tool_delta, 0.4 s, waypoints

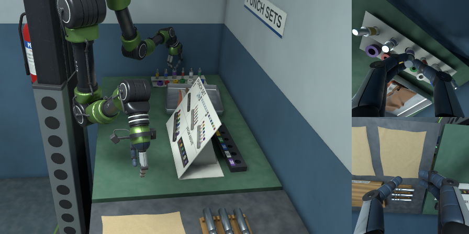R -78 700 843, 0 100 0, -29 0 96, 34, tips 0 -26 146, 12 25 147, -12 25 147. L 32 885 2040, 0 100 0, 80 0 60, 9, tips 0 13 145, 12 -13 146, -12 -14 147. Base. Camera 1798, 2 52 85, 100 -4 0

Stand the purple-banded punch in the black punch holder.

R500500500500500500501t500500500i500500500m500500500 L500500477500500500491t500485493i500512496m500514495 B500500500
